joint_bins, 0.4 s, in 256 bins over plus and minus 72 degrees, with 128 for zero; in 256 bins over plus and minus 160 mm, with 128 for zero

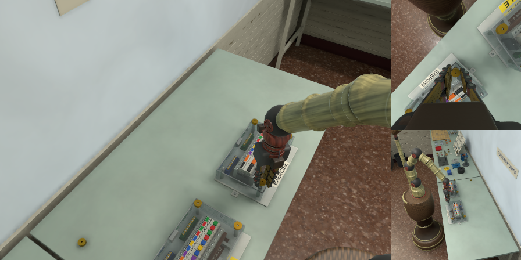R joints 44 -7 36 112 0 39 -170, 332 -289 109, 1 -1 -100, 81 59 0, 23. Torso joints 244. Base. Camera 349 320 975, 22 -63 -74, -94 -33 0

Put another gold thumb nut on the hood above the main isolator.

128 128 128 128 128 127 128 27 128 128 128 128
